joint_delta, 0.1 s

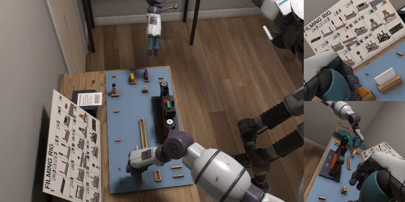R joints 125 74 -97 106 129 -53 -54, 665 -295 185, 6 20 -98, 28 94 21, 35, tips 21 30 153, 34 86 154, 9 86 155. L joints 96 58 -72 109 44 -65 55, 799 271 79, 10 0 -100, -100 1 -10, 0, tips 21 -49 152, 33 -67 154, 9 -67 154. Torso joints 404. Base. Camera 828 760 1167, -9 -60 -79, -99 13 1

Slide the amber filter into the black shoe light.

R499500500500500500499500t500500500i500500500m500500500 L513501505504515486493500t501487495i499506498m499507497 B500500500
